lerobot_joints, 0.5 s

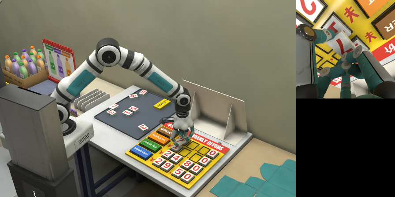R joints 51 39 95 2 45 -34, 424 -446 57, 3 0 -100, 95 -32 3, 41, tips 0 -44 146, -14 4 117, 12 17 147, -12 17 147, 20 7 91. Torso joints 666. Base. Camera -870 -1069 1173, 72 45 -52, 51 -86 -4
{"j1.pos": 51.5, "j2.pos": 39.0, "j3.pos": 95.1, "j4.pos": 2.1, "j5.pos": 44.7, "j6.pos": -34.1, "grip.pos": 26, "thumb_x.pos": 0.0, "thumb_y.pos": -44.1, "thumb_z.pos": 146.0, "index_x.pos": -14.2, "index_y.pos": 4.0, "index_z.pos": 117.5, "middle_x.pos": 12.3, "middle_y.pos": 17.3, "middle_z.pos": 147.3, "ring_x.pos": -11.6, "ring_y.pos": 17.4, "ring_z.pos": 147.0, "little_x.pos": 20.2, "little_y.pos": 7.2, "little_z.pos": 91.2, "t1.pos": 666.0, "forward.pos": 0.0, "left.pos": 0.0, "turn_left.pos": 0.0}

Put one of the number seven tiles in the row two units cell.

{"j1.pos": 55.8, "j2.pos": 42.1, "j3.pos": 91.9, "j4.pos": 1.9, "j5.pos": 44.5, "j6.pos": -46.2, "grip.pos": 17, "thumb_x.pos": 0.0, "thumb_y.pos": -33.9, "thumb_z.pos": 143.2, "index_x.pos": -17.0, "index_y.pos": 5.6, "index_z.pos": 113.2, "middle_x.pos": 10.2, "middle_y.pos": 11.9, "middle_z.pos": 145.0, "ring_x.pos": -9.1, "ring_y.pos": 10.8, "ring_z.pos": 144.0, "little_x.pos": 20.2, "little_y.pos": 6.7, "little_z.pos": 93.3, "t1.pos": 666.0, "forward.pos": 0.1, "left.pos": -0.1, "turn_left.pos": 0.0}
